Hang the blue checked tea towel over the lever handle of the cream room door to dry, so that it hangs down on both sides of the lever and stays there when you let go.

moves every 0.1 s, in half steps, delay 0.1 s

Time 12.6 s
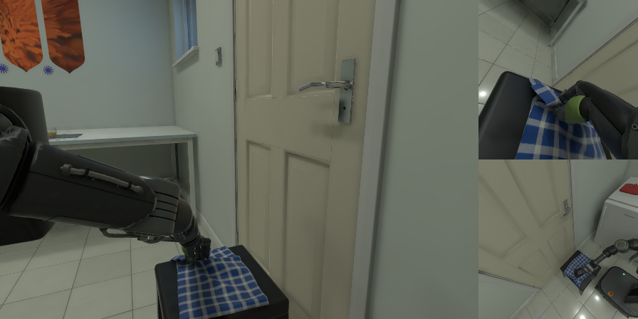C511 R462625441500600501512499599000t518551610i524573614m505561615r489564611l472571599e464540348

R500458498t500506498i500501500m501489497r500498500l500502500
R502430498t500504499i500502500
R504406500t499503499m500489497r500497500
R506396499t499502499r500497500e543446482
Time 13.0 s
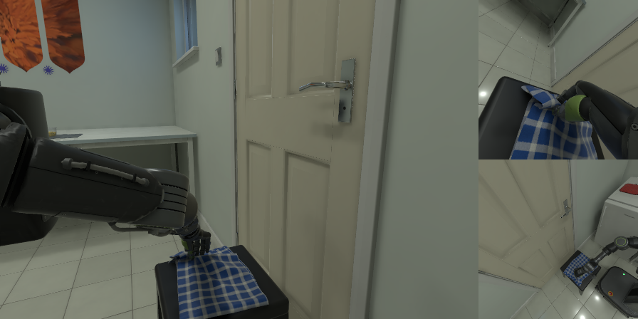C511 R462617441500600500512500599001t518550611i524574614m507560617r489563611l472572599e469535347

R508388499502502500500t498502499i500502500e540446478
R512388499508506495500t498502499r500498500e538446475
R516390499513512493500t498502499e535452469
R520392496517514492500
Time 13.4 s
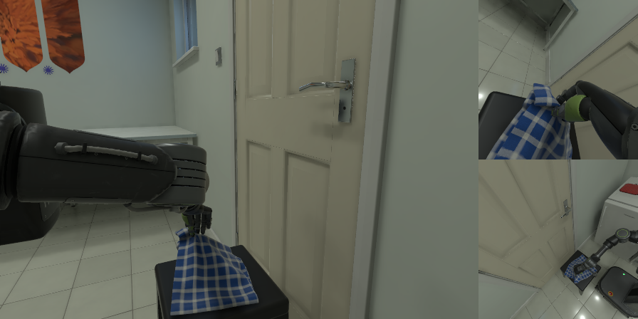C511 R464596441502600503514497599002t519548612i524574614m507559617r489560611l472572599e478524342

R524392496519514490500t498502500
R526392498519514490500i501502500
R528394498517516490500e518464472
R528394498517516490500r500499500
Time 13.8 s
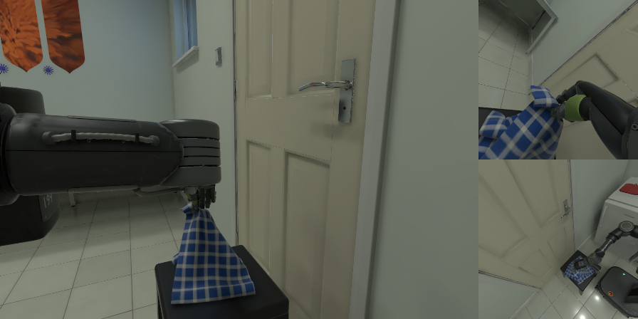C511 R469574440509598515523483596003t519547612i524575614m507558617r489559611l472572599e484515336

R528394498519516490500m499491497
R528394498519514490500
R530396497519514490500e508466477
R534396497519514490500e506474479
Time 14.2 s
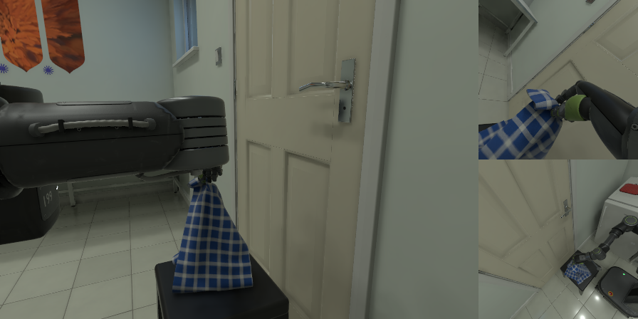C511 R475552440518595527532469589003t519547613i525575614m507558617r489559611l472572599e486507331

R536396497519516490500e503474486
R538398497517516490500e501472488
R540398496519516490500
R542402496519516490500
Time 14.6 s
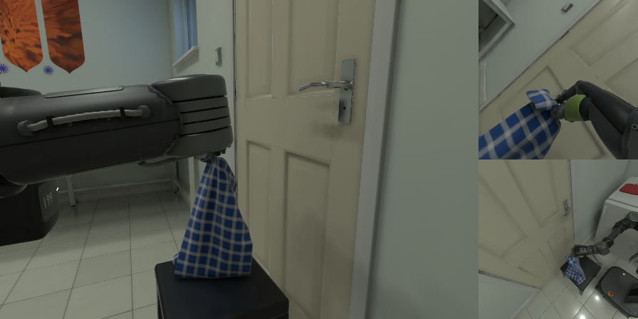C511 R483531439528589536539455581003t519547613i525575614m507558617r489558611l472572599e487502327

R544404498519514490500t498503499
R548404498519514490500
R552404497519516490500e497480494
R552406497519516490500i500501500e496484498
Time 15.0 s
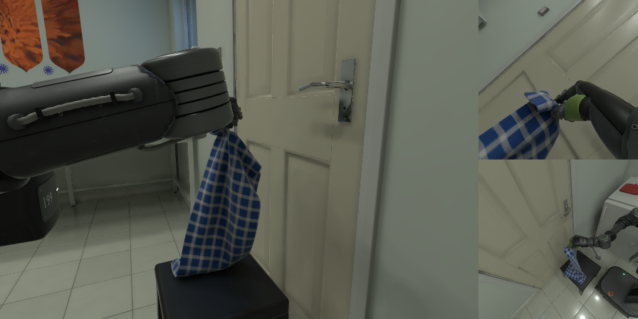C511 R493511439537581545543442569004t519546613i525575614m507557617r489558611l472572599e486495325

R554408497519516488500e494482501
R556410497519516488500e494484503
R556412497519514490500
R556418499519514490500
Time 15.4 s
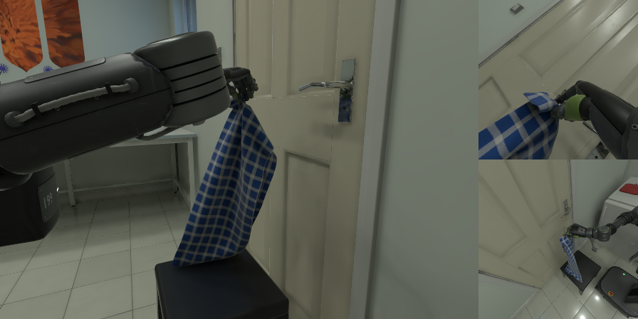C511 R504492438548572550546431556004t519546613i525575614m507557617r489558611l472572599e485492325

R550430498515512491500
R538446499511510493500
R524464498510506495500
R510482499
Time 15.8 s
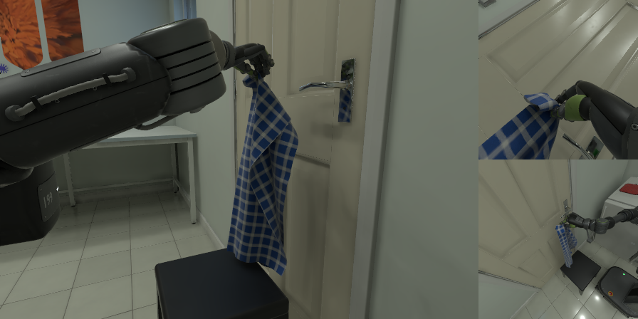C511 R515478438556564552546423544004t518546613i525575614m507557617r489558611l472572599e484488326

hold
R498498500
hold
hold
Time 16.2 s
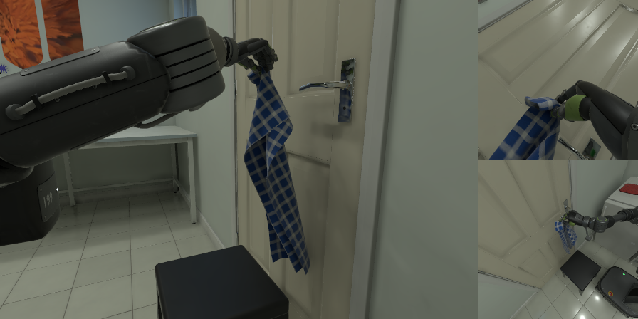C511 R517476438558562553546421542004t518546613i525575614m507557617r489558611l472572599e484488326

hold
hold
R496498500
hold
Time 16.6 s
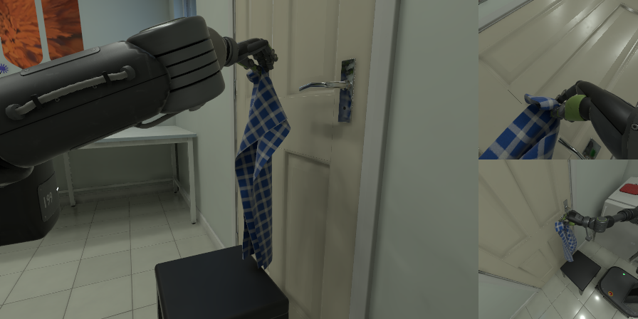C511 R517475438558562553546421542004t518546613i525575614m507557617r489558611l472572599e484488326

hold
hold
hold
hold
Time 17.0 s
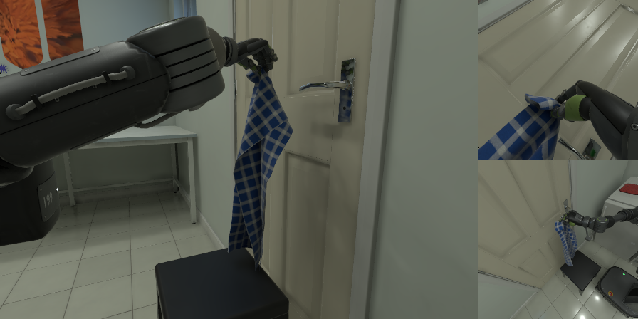C511 R517475438558562553546421542004t518546613i525575614m507557617r489558611l472572599e484488326

hold
hold
hold
hold
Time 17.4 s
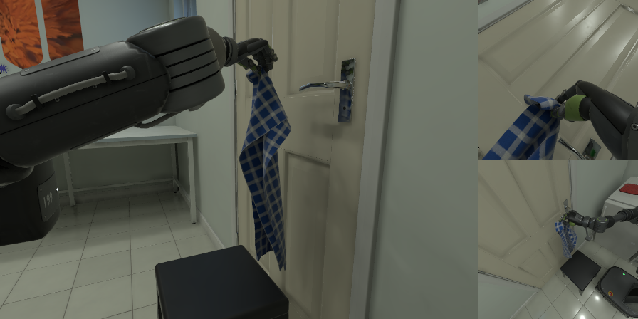C511 R517475438558562553546421542004t518546613i525575614m507557617r489558611l472572599e484488326

hold
hold
hold
hold
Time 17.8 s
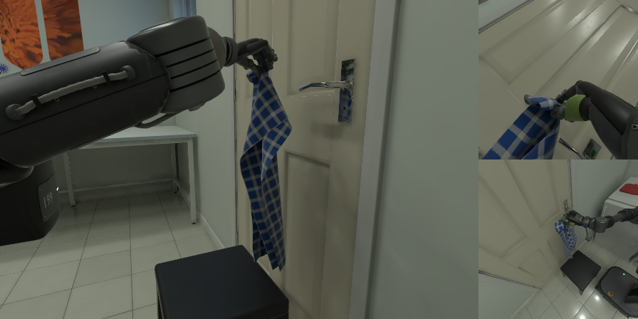C511 R517475438558562553546421542004t518546613i525575614m507557617r489558611l472572599e484488326

hold
hold
hold
hold
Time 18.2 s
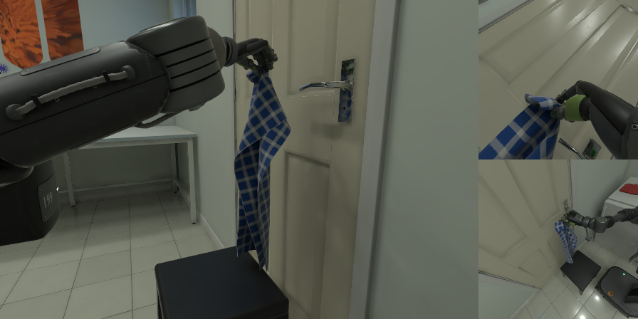C511 R517475438558562553546421542004t518546613i525575614m507557617r489558611l472572599e484488326

hold
hold
hold
hold
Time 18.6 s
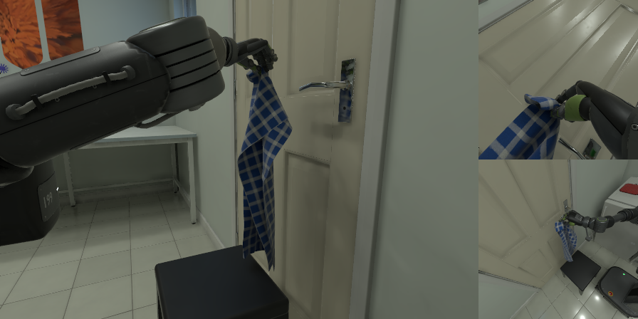C511 R517475438558562553546421542004t518546613i525575614m507557617r489558611l472572599e484488326

hold
hold
hold
hold
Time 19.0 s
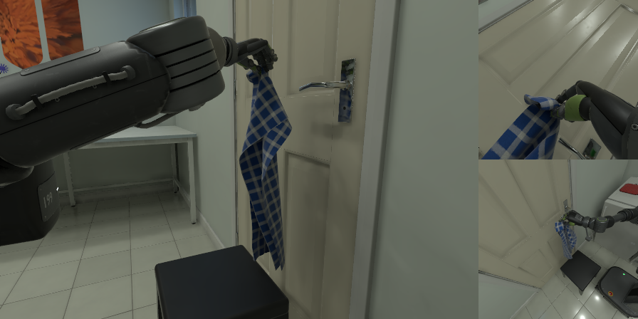C511 R517475438558562553546421542004t518546613i525575614m507557617r489558611l472572599e484488326

hold
hold
hold
hold
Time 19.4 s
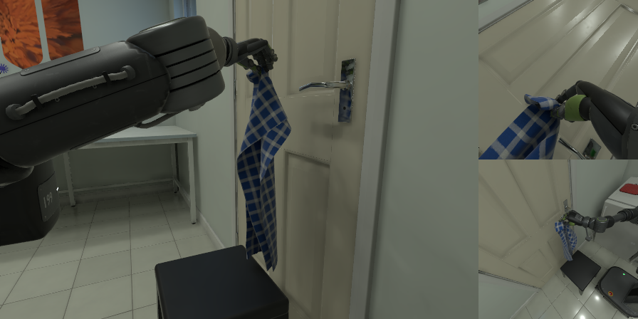C511 R517475438558562553546421542004t518546613i525575614m507557617r489558611l472572599e484488326

hold
hold
hold
hold
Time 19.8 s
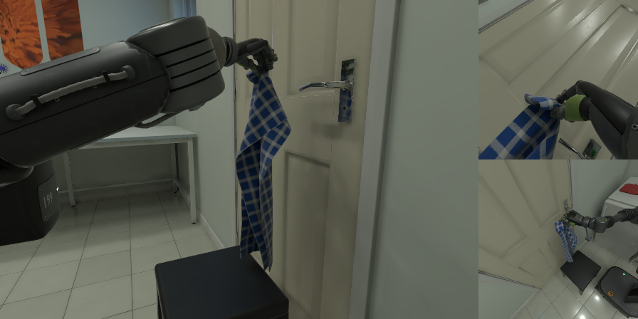C511 R517475438558562553546421542004t518546613i525575614m507557617r489558611l472572599e484488326

hold
hold
hold
hold
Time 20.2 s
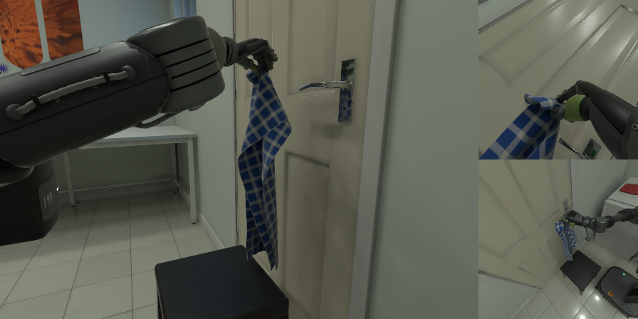C511 R517475438558562553546421542004t518546613i525575614m507557617r489558611l472572599e484488326

hold
hold
hold
hold
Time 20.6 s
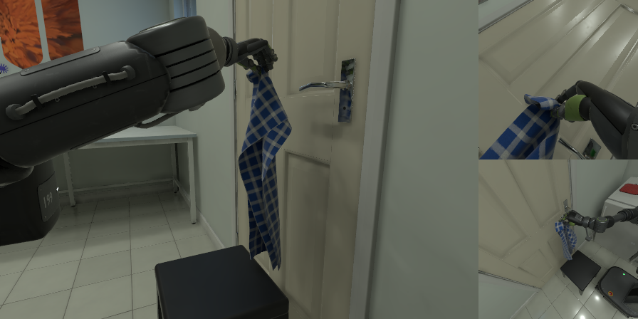C511 R517475438558562553546421542004t518546613i525575614m507557617r489558611l472572599e484488326

hold
hold
hold
hold
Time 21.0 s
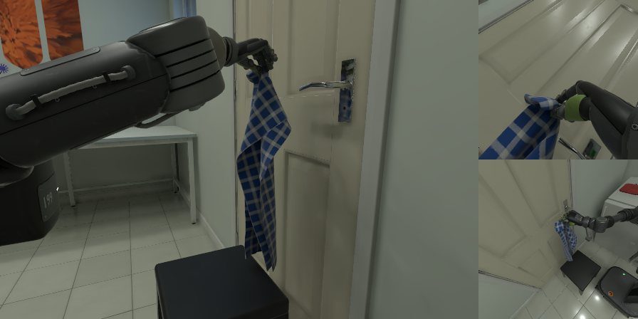C511 R517475438558562553546421542004t518546613i525575614m507557617r489558611l472572599e484488326

hold
hold
hold
hold
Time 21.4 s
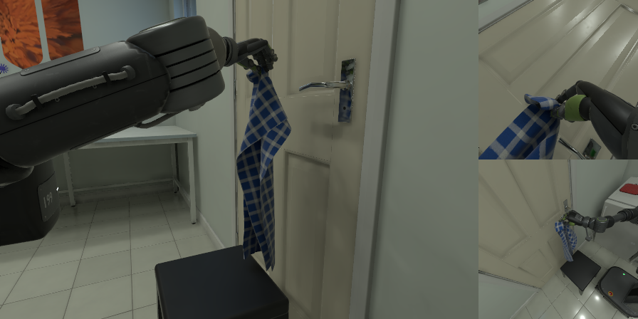C511 R517475438558562553546421542004t518546613i525575614m507557617r489558611l472572599e484488326

hold
hold
hold
hold
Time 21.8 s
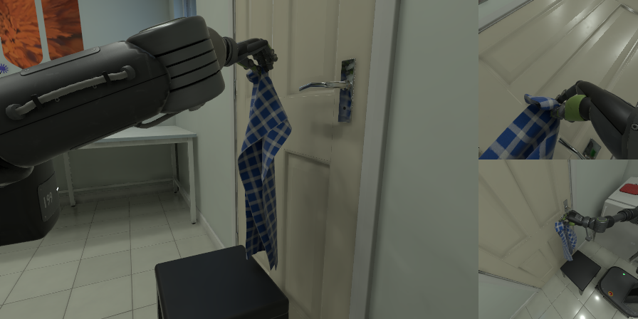C511 R517475438558562553546421542004t518546613i525575614m507557617r489558611l472572599e484488326

hold
hold
hold
hold
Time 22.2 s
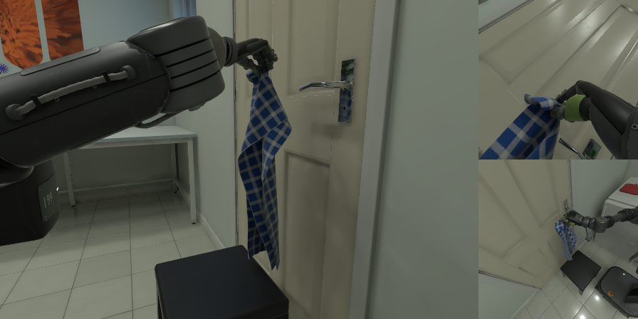C511 R517475438558562553546421542004t518546613i525575614m507557617r489558611l472572599e484488326

hold
hold
hold
hold
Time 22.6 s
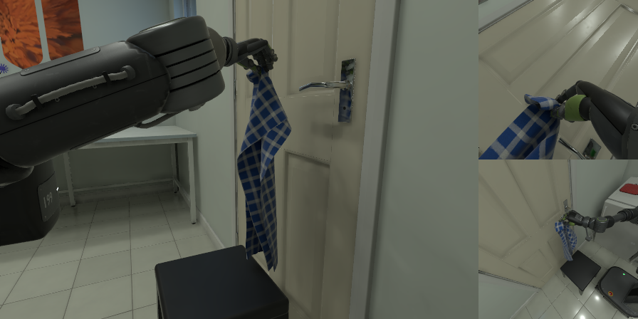C511 R517475438558562553546421542004t518546613i525575614m507557617r489558611l472572599e484488326

hold
hold
hold
hold
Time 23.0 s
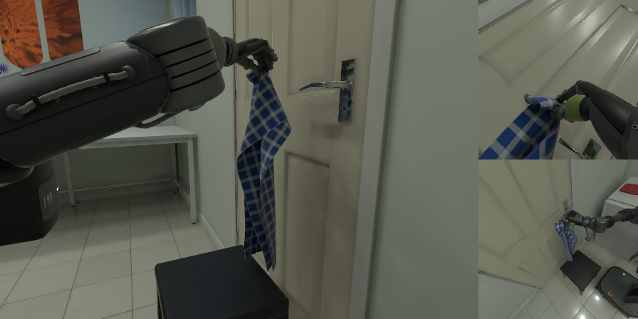C511 R517475438558562553546421542004t518546613i525575614m507557617r489558611l472572599e484488326

hold
hold
hold
hold
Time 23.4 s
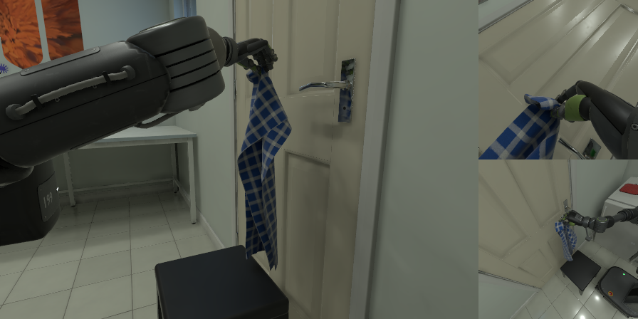C511 R517475438558562553546421542004t518546613i525575614m507557617r489558611l472572599e484488326

hold
hold
R517500509t499507498i500499500m499492497
R540502519t500516493i499495499m499489495l500499500
R559504527t502526487i499489499m498486494
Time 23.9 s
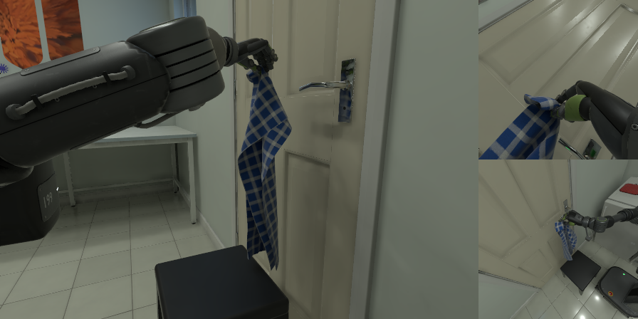C511 R518475439558562554546421542004t518546613i525575614m507557617r489558611l472572599e483488327

R569504530500502500500t503531482i499487498m497484492e488516541
R571504534r500499500
R571506532t502531482l500501500
R570502520
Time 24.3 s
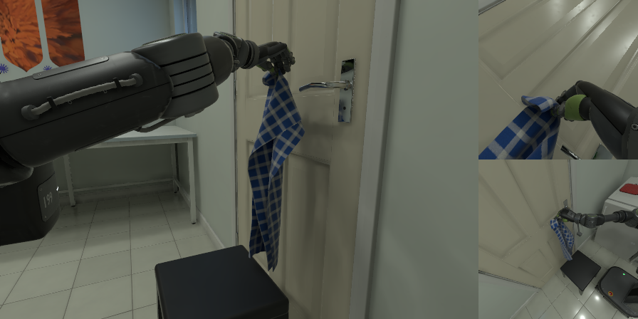C511 R532477445558562553547422542000t520548612i524568613m509558617r489558611l472571599e481490335

R569502504500502498500
R558500477502506498500
R542498456502508498500l500499500
R533496441502508498500
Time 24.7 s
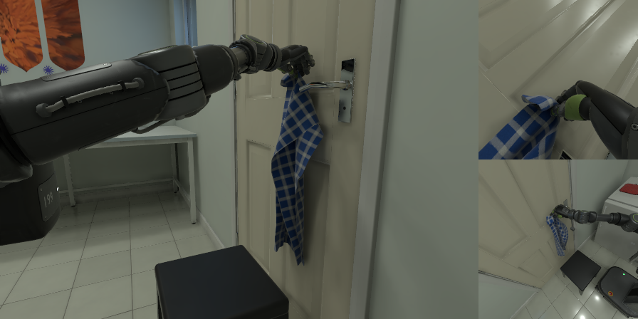C511 R545478446559562552547422541000t520548612i524568613m509559617r489558611l472572599e477491342

R527498437500508498500
R523498438500508500500l500501500e531506447
R523498438500508500500
R523498440500508500500
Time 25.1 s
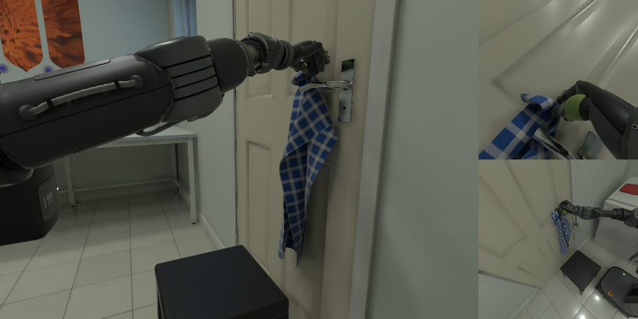C511 R551478433562561549548421538000t520548612i524568613m509559617r489557611l472572599e483492331

R523494438500508500500l500499500
R515480440498508500500
R505466445
R494450456498502502500l500501500
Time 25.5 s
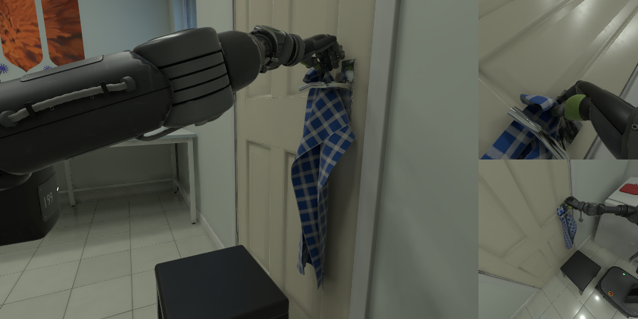C511 R556477421565561545550421535000t520548612i524568613m509559617r489557611l472571599e487492321

R485442463
R467446463e499482470
R450458458498502502500l500499500e500490458
R432478458
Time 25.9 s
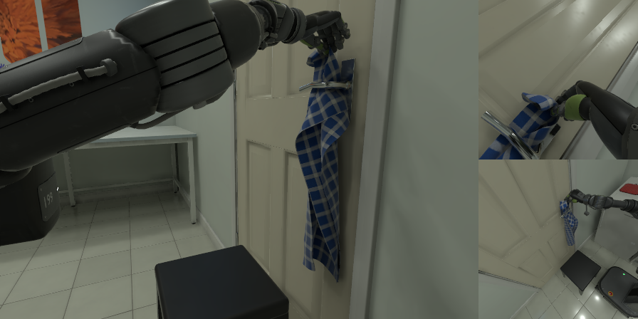C511 R553467412565562544551422535000t520548612i524568613m509559617r489557611l472573599e486487314

R416496457498500502500
R410516460
R414532463498500502500l500501500
R427556470497506506500e501512462
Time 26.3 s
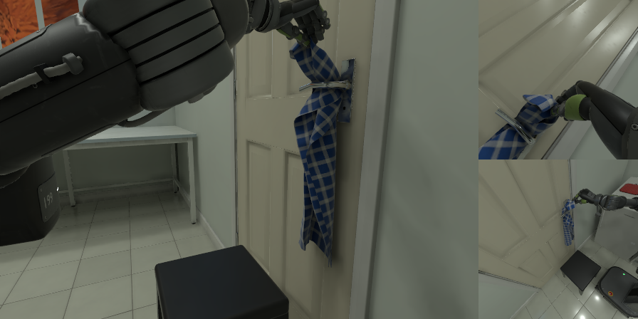C511 R538465404564563544552422535000t520549612i524568613m509559617r489557611l472571599e486486302

R444574479495510509500e504518480
R463590491495514509500e507522493
R480596498495514509500e509522505
R488600503495514509500e509524511
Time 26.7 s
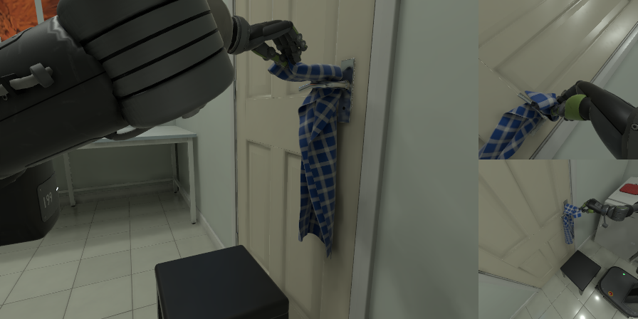C511 R527479399564566539557425533000t520549612i524568613m509559617r489557611l472572599e487490296

R492602505495514509500l500499500e510526517
R499600508497514508500t502529483e510528523
R503598510497514508500e510530527
R507594513495514509500l500501500
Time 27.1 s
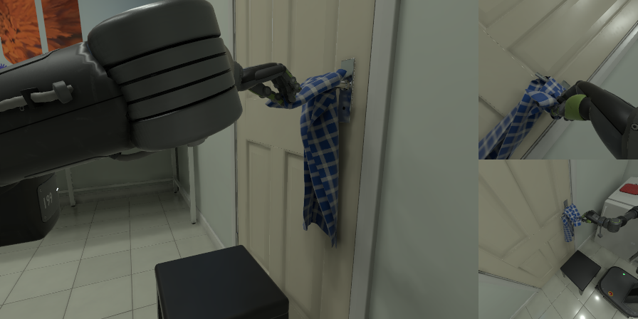C511 R526499399564571530564429529000t520549612i524568613m510559617r489557611l472571599e489495299

R513588515495514509500
R520582518497512506500
R522580520497512506500l501499500
R526578522497512506500
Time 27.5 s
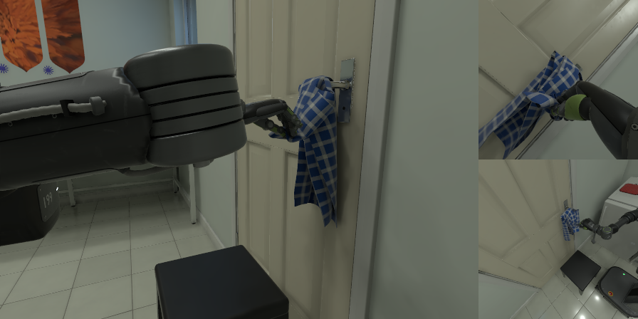C511 R529518402562575523571434525000t520549612i524568613m510559617r489557611l472572599e490500306

R528572524497510506500e501536538
R526560520499508506500l500499500e499530536
R520546516498508504500l500499500e497522530
R509524509
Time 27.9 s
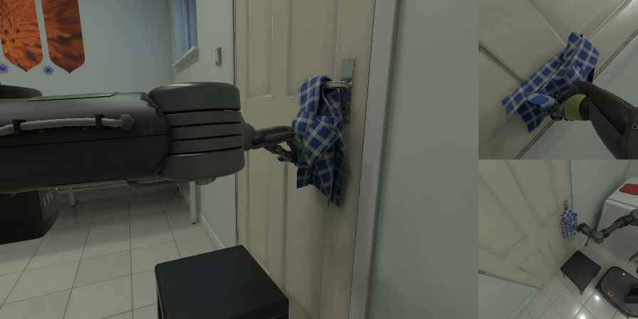C511 R534533406560578516575438521000t520549612i524568613m510559617r489557611l472571599e491506314

hold
Rl500501500
R498498500
hold
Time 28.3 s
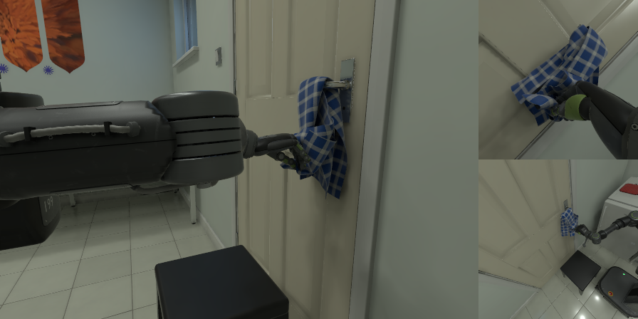C511 R536536407560579515576438519000t520549612i524568613m510559617r489557611l472571599e490508316

hold
Rl500499500
hold
hold
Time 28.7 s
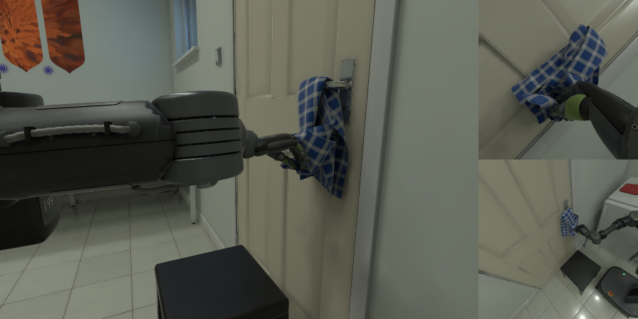C511 R536536407560579515576438520000t520549612i524568613m510559617r489557611l472571599e490508316

Rl500501500
hold
hold
Rl500499500
